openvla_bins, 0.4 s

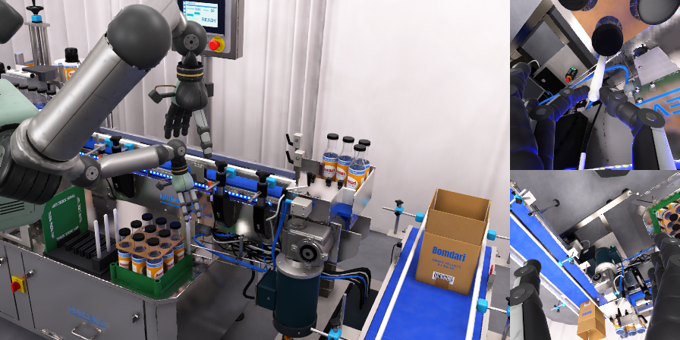R -150 -69 1172, -4 91 41, -59 -35 73, 126, tips 0 -75 145, 23 74 147, 0 74 147, -23 74 147. L -251 146 1852, 13 94 33, -37 -26 89, 7, tips 0 12 144, 23 -78 145, 0 -12 145, -23 -77 145. Base. Camera 1146, 4 -91 -40

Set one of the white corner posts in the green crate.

128 128 128 128 128 128 255 128 128 128 128 128 128 128 128 128 128 128 128 128 140 133 128 128 128 0 128 128 128 128 128 128 128 128 128 128 128 128 128 128 128
